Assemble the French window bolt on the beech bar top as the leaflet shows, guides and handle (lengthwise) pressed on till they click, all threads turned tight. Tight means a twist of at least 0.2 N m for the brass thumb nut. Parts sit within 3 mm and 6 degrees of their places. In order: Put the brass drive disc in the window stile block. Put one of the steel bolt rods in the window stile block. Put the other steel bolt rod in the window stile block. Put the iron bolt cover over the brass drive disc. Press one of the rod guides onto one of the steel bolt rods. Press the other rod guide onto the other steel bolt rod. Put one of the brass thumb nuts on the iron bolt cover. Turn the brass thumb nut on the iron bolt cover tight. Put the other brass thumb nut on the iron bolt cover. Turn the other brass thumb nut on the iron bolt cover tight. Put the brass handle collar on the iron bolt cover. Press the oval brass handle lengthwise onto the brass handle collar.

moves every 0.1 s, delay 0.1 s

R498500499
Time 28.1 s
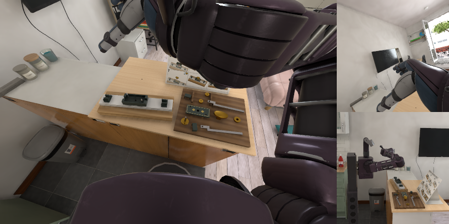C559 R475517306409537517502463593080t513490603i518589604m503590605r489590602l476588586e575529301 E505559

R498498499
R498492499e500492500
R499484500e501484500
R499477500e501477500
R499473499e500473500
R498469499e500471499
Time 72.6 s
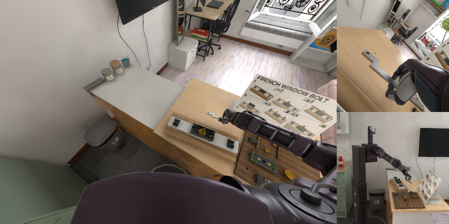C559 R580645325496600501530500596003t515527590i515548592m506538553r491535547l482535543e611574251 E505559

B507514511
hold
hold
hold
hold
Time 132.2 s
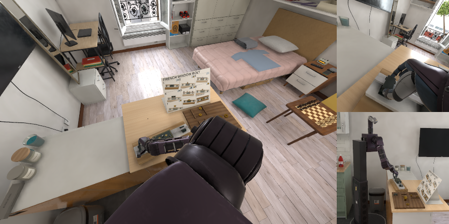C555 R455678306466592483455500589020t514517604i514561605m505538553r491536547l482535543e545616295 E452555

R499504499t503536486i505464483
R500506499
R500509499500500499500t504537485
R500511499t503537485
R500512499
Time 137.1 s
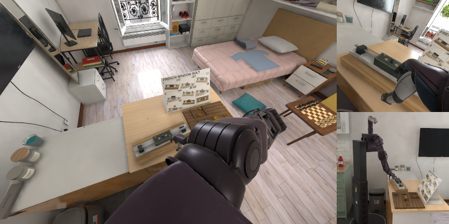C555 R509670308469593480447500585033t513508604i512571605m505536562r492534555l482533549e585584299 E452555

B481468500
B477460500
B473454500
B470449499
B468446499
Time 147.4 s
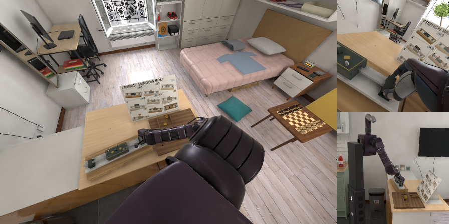C555 R454676319471594485454500589020t512516605i512561605m505538553r491536547l482535542e541612306 E452555

R502503501497500507500
R501504500
R500505499500500499500
R499503499501500498500
hold
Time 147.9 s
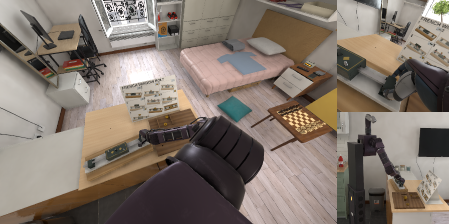C555 R454678319466593483454500589020t512516605i512561605m505538553r491536547l482535542e542611306 E452555

hold
R499500499
hold
R499501499t502531489i505471489r500500501l500500501
R499502499t503537485i506465485
R499504499t504538484i506463483r500501500
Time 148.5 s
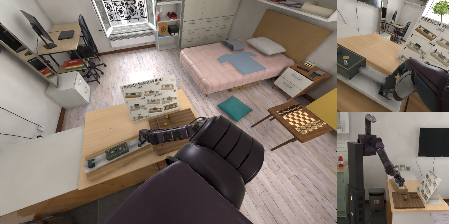C555 R454678320466593483454500589020t513517604i514561605m505538553r491536547l481535543e542612306 E452555

R499507499
R499509500
R499511500
R499512500
hold
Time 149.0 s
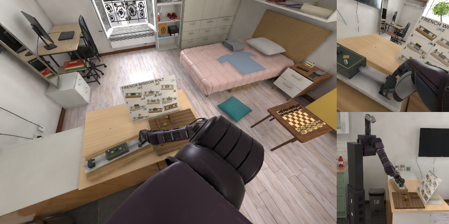C555 R453679320465592483454499589019t513517604i513561605m505538553r491536547l481535543e541612306 E452555

hold
R499506500
R499501499
R499498499
R499495499
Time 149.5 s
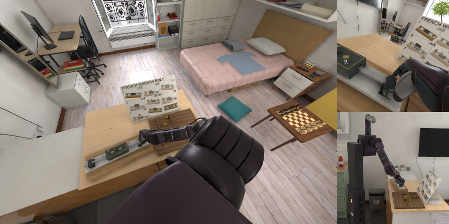C555 R454679320466593483454499589020t513517604i512560605m505538553r491536547l481535543e542612305 E452555

hold
R499496499
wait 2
R499499500t506542480i508460479l501500499
R499501500t505534487i506467486
R500501500t502512498i502488498l500500501
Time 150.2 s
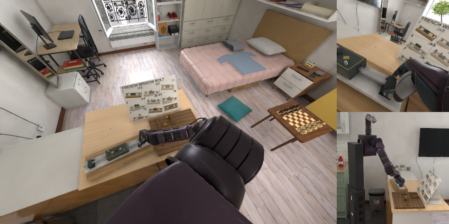C555 R454678319466593483454500589020t512517604i512560605m505538553r491536547l482535543e542612305 E452555

Rt500499500i500501500l499500501
Rt500497500i500503500
Rt500496500i500505500
Rt500491499i500511500m500499504r500498502l501499502
Rt500493500i500506500m500499506r500499503l501499503
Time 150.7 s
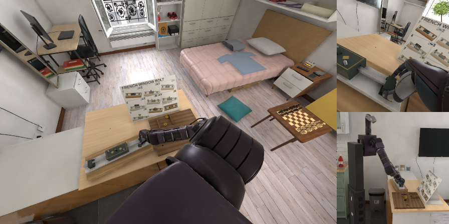C555 R454679320466593483454499589027t512512604i512565605m505537553r491536547l481535544e542612305 E452555

Rt500498500m500499506r500498505l501498504
R499499499m500500505r500499503l500500503
R499494499l500500501
R501487501500500499500t500502500m500500502r500500502l501500501
R510480512501504497500l501500501
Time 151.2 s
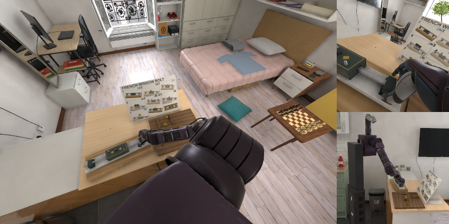C555 R454677320467593483454500589032t512508604i512570605m505536561r491534552l481534548e543611306 E452555

R520478525503508494500t500505500i500495500m500500501r500500503l501499502
R531483537504512491500t501511499i501489499m500501500e515482516
R537490544504515490500t500504500i500496500m500500501e514481516
R539497548503515489500t501514498i502487498m500500499r500500499e512483515
R539502549503515490500t500498501i500503501m500500501r500500501e508486512
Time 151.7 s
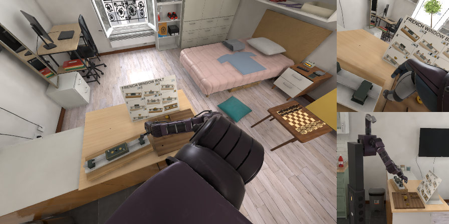C555 R467670335476597493470500595021t513516604i513562605m505536562r491534555l482533550e549603313 E452555

R539507549503514489500r500500501
R538511549502514489500i499507501m500500501
R536519547501514489500t500497500
R533524544501515489500
R524524534501512491500
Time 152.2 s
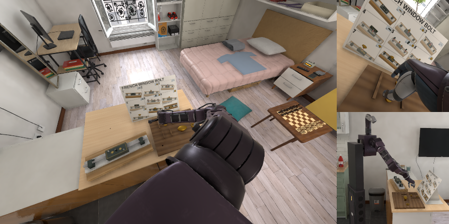C555 R486676360493600499494501600024t513514605i513565606m505536563r491534556l482533550e547601316 E452555

R515520522501508494500
R506512509
R502504502
hold
hold
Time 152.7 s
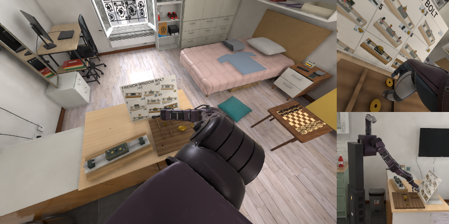C555 R493683368500600500503500600024t513514605i513565606m505536563r491534556l482533550e543603316 E452555

hold
R501501503
R503503506500501499500
R507508512
R510513515
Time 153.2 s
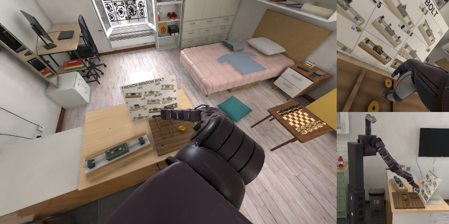C555 R494684370500600500504500600024t513514605i513565606m505536563r491534556l482533550e542603316 E452555

R508515512
R504513506
R501512501
R500512500
R499511499
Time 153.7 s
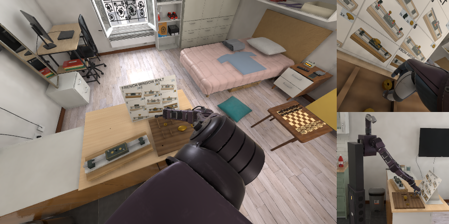C555 R496691374500600500504500600024t513514605i513565606m505536563r491534556l482533550e536606315 E452555

R499508499
R500504499
hold
hold
Rt500506500i500494500
hold
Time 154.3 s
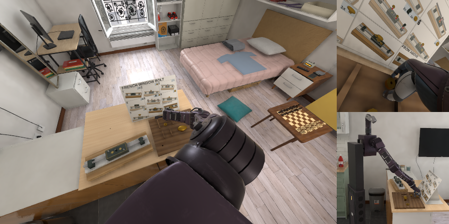C555 R496693374500600500504500600024t513514605i513565606m505536563r491534556l482533550e534607314 E452555

Rt500506500i500494500
Rt500505500i500493500
Rt500504500i500493500
Rt500504500i500493500
Rt500504499i500495498
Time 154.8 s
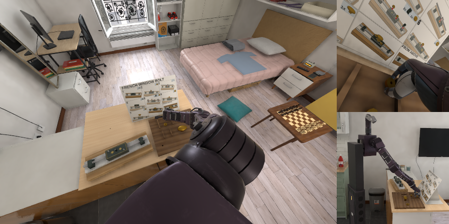C555 R496693374500600500504500600012t513521605i512556606m505536563r491534556l482533550e534607314 E452555

Rt501510497i502490496m500500498r500500498l500500499
Rt501515495i502485494m500500497l500500498
Rt501516495i502485495r500500497l501500498
Rm500500497l501500498
Rr500500498l501501498
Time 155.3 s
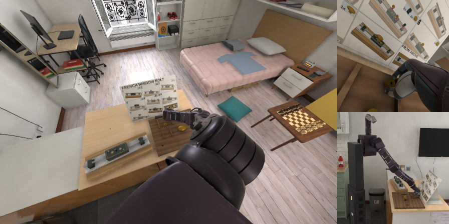C555 R496693374500600500504500600010t512522604i513554605m505537560r492534553l482533548e534607314 E452555

Rt502515496m500500497r500500498
Rr500500498l500500498
hold
Rm500500497r500500498l500500498
hold
hold
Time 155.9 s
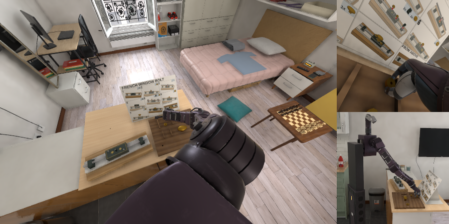C555 R496693374500600500504500600010t513522604i513554605m506537555r492534549l482534544e534607314 E452555

R500499499m500501498r500501498l500501499
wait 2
R500495499
R498489497500498500500e509493506
R485477487500492500500
R472468476500484500500
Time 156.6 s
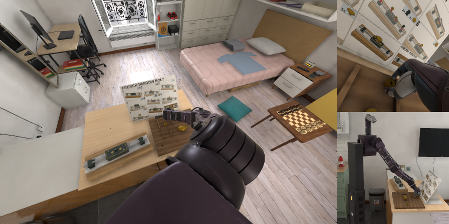C555 R496691373500600500502500600011t513522604i513554605m506538553r492535548l482534543e538605316 E452555

R460466466500474500500
R455469461500467500500
R451473458499465500500
R450476458499466500500e496491511
R448478457499468500500e488493511
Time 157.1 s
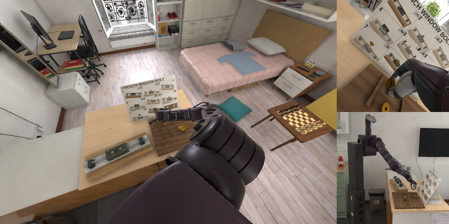C555 R476676357500600500457500590011t513522604i513554605m506538553r492535548l482535543e543600319 E452555

R448480457500469500500e483496510
R447481457500469500500
R448483456500470500500
R448484457499471500500
R448486456499470500500
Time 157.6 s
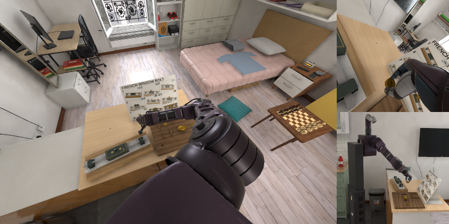C555 R451667336501600501418500557011t513522604i513554605m506538553r492535548l482534543e532599323 E452555

R447487456499469500500
R447489456500468501500e454493505
R447492456500466501500
R449495457500465500500
R452499459499463500500
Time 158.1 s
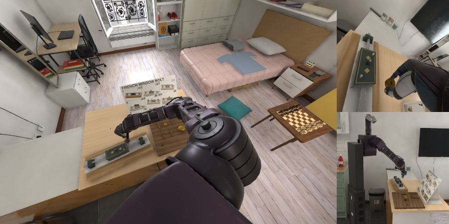C555 R426662315500600501400500506011t513522604i513554605m506538553r492535548l482535543e508596324 E452555

R456503462499461500500
R465508472500463500500
R473511479500466500500
R484513486500474501500
R492512490499481501500
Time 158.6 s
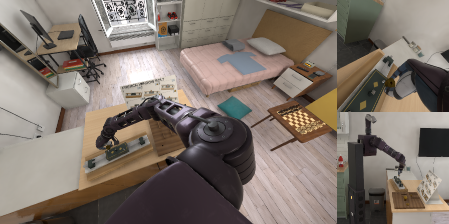C555 R408666301501600500414501449011t513522604i513554605m506538553r492535548l482535543e485593316 E452555

R498508495500490501500
hold
hold
hold
R501501499
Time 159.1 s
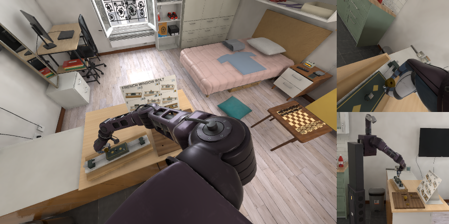C555 R407668299500600500421500439011t513522604i513554605m506538553r492535548l482535543e482594312 E452555

R501503499
R501505499
R500505499
R500506499
R500506499
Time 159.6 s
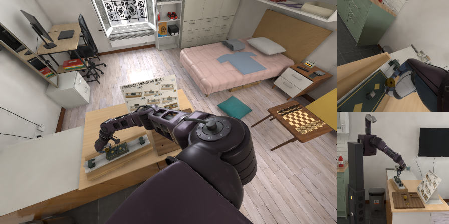C555 R407671300500600500421500439011t513522604i513554605m506538553r492535548l482535543e482596311 E452555

R501506499
hold
R500501499
hold
hold
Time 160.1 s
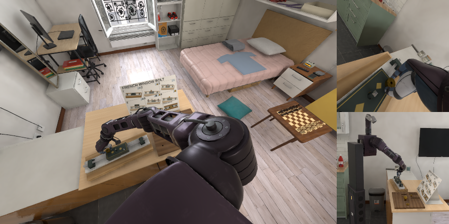C555 R407673300500600500421500439010t513523604i513554605m506538553r492535548l482535543e481597309 E452555

hold
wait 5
R500499499500512499500t502517495i503483495r500501499l500501499
R501499499500524499500t502520493i503481493
R501499499500532500500i504480493e515497515
R501499498500532500500t503520493r500501500
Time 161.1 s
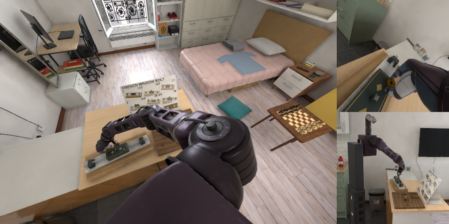C555 R407673300501600500408501461010t512524604i513555605m506538553r492535547l482535542e485596313 E452555

R501499498500533500500
R501499497500535500500
R500498497501538501500t507519494i500479492
R500499498501545501500
R500499499501552500500t509519494
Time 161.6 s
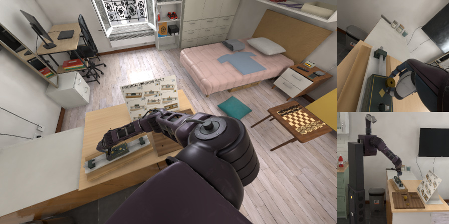C555 R407673299500600500402501521009t509524604i518554606m506538553r492536547l482535542e492604308 E452555

R500499499501557500500
R500499498501559500500t509520493e481515457
R501499497501558500500e471503460
R500499497501545500500t505514496i498485494e469492476
R500499497501507499500t501503499i499497499
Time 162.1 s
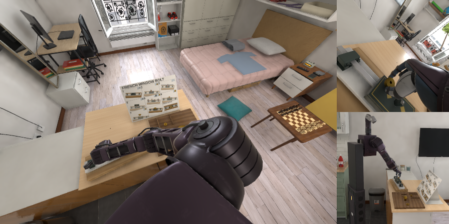C555 R407673300499600500456500590010t512524604i517554606m506538553r492536547l482535542e483610291 E452555

R500499498501469499500t499498500i501501500e513494530
R501499498500449499500t500497500i502503500
R502499499499444500500i502501500
R502500499499444500500e513479541
R501500499499446500500
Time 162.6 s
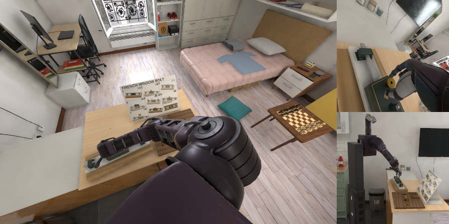C555 R407672299500600500408500538014t511520604i518558606m506538553r492536547l482535542e490605307 E452555

R500500499500454499500
R500500500499464500500
R500499500499469500500i499500500m500500501r500499501l500499501e484476512
R500499501500471500500t501500500i497501499m500499505l501498502e486483505
R499499501500472500500i496501499m500498506r500498505l500499503
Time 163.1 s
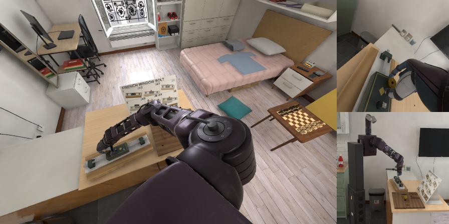C555 R407673299500600500403500476014t511520604i517558606m506537554r492535548l482534543e485593316 E452555

R499499500500472500500i497501500m500499506r500499504l500499503
R499499499500472500500i498500500
R500499497500474500500t501504500i498497500m500501504r500500505l501499505
R500499498500478500500i499496500
R501500498500489500500t500504500i499495500
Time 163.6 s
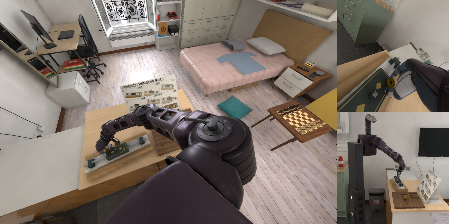C555 R407672300500600500422500437012t512522604i513557606m506537562r492534555l482533549e480595310 E452555

R500500499500507500500t500502500i500497499
R500500500501522500500t501510498i502490497m500500498r500500498l500500498
R501500499501528500500t502518494i503483494m500500497
R501499499500529500500t503520493i503481493r500500497
R501499498499528500500t502520493i502480492m500500497l501500498e508496509
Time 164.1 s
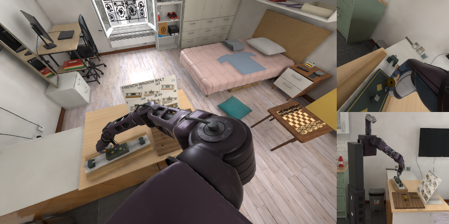C555 R407672300501600501407501462009t512525604i514556605m506537560r492534554l482533548e483592315 E452555

R501499497499528500500t503519494r500500498
R500499498500528501500m500500497r500500498l501500498
R500499499500530501500i504480493r499500498l500500498
R500499499500540500500
R500500499501552500500t505519493i503480493m500500498r500500498l500500498e506529472
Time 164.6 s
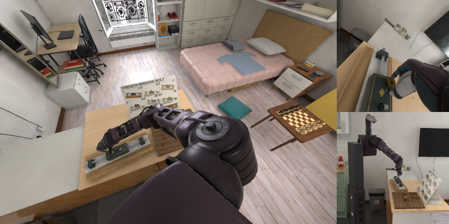C555 R407673299501600499401501512009t510525604i515555605m506537556r492534551l483533546e490600311 E452555

R500499499501559500500
R500499499501561500500m500500498r500501498l500501499
R500499499501561500500e475511454
R501499498501553500500t502515495i502485495m500500499e468499463
R501499499501517500500t500505499i501495499r500499500
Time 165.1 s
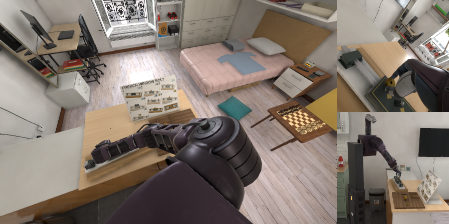C555 R407673300499600499453500588009t512524604i512555605m506537554r492535548l482534544e482608294 E452555

R501499499501477499500t499499500i500501500m500500501r500499501l500499500e510495522
R502499499500451499500t500498500i500502500
R502500499500445499500
R501500499500444500500t500499500e513480539
R500500498499445500500
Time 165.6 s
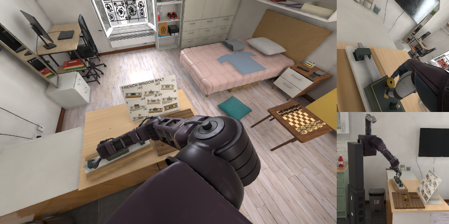C555 R407672299500600501409500542013t512522604i512559605m506537555r492534549l482533544e488603307 E452555

R500500499499455500500
R500499500499466500500
R500499499499473500500
R501499499499475499500i501499500
R500499499500476499500e481478503
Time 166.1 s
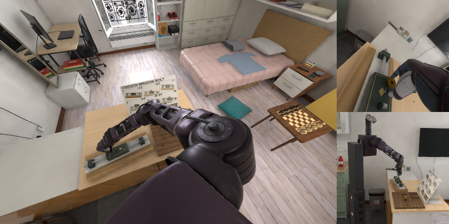C555 R407673299501600500401500483014t512521604i512559605m506537555r492534549l482533544e483591316 E452555

R499499501501478500500
R499499499500479500500
R500498498500479500500e505517490
R501499498499478500500t500499500m500500501l501500501
R501500499500479500500t501505500i500495500m499500508r500500506l500500506
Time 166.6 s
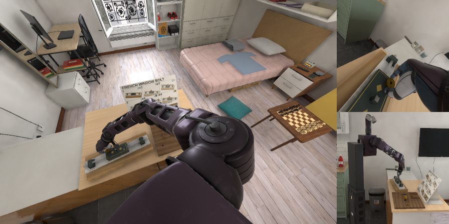C555 R407672300501600500414501449014t512521604i513558605m506537555r492534549l482533544e481593313 E452555

R500500498500481500500l500500506
R500500498500486500500i499500500
R500500498500502500500t500505499i501494499m500500501
R500500499501517500500t500513496i502486496m500500498r500501498l500501498
R500500499501526500500t501520493i503479493m500500497r500500497l501500498
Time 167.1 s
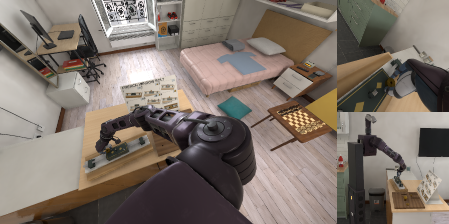C555 R407672300501600500418501443010t513524605i513556606m505537562r492534555l482533550e481594311 E452555

R501500499500528500500t502520493i503479492l501500498
R501499499500528501500t503521493i503478492m500500497r500500498l501500498e507493512
R501500498499528501500t503520493r500500498
R500500498500528500500m500500497r500500498l500500498
R500499499500528500500r500500498l500500498
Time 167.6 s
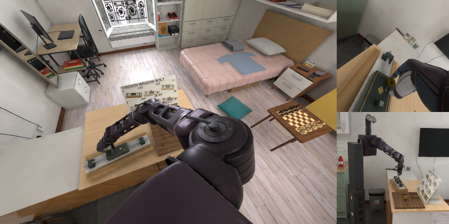C555 R407673299501600500401501485009t511525604i512555605m505537557r492534551l483533546e486593315 E452555

R500499498500534500500m500500497r500500498
R500500499501546500500e512531476
R500500500501556500500t505520493m500500498r500501498l500501498e501528469
R500499500501560500500
R500499500501560500500m500501498
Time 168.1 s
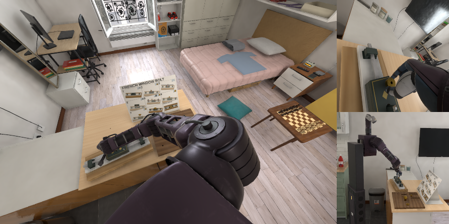C555 R407672300500600499418501558009t512524604i512555605m505537554r492534548l482534544e488606304 E452555

R501500499501561500500e470506454
R502500498501549500500i504480492r499501499l500501499
R502499498501528499500
hold
hold
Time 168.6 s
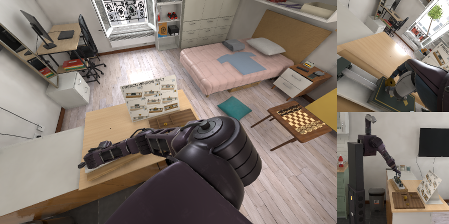C555 R407672300500600500469500595009t512524604i515555606m505538552r491535547l482535543e479607290 E452555

hold
R500499498500479500500t502516495i500484495r500501500e512500519
R499499498500458500500t501505499i500494499r500501500
R501499499500445500500t500499500i501501500r500499500
R501500499500444500500t500497500i501503500r500499500e522488542
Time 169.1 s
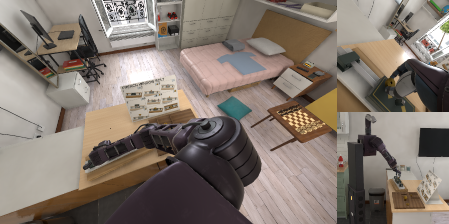C555 R407672300500600500431500573011t512523605i515557606m505538552r491536547l482535542e485607300 E452555

R500500498499443500500i501502500
R500500498499445499500
R500499499499454500500t500498500i500499500
R500499500499465500500i499499500m500499504r500499503l500499502
R500499499499472500500t501499500i498499499m500500505l500499503e483473512
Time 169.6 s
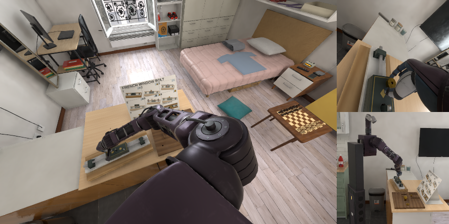C555 R407673299501600500400501499015t512520604i515558606m505537553r492535548l482535543e487596314 E452555

R500499499499475500500m500500505r500499506l501498505
R500499500500476500500m500500504e483480503
R499499501500477500500i499500500m500499503
R499499500500478500500l500500501
R500498498500477500500
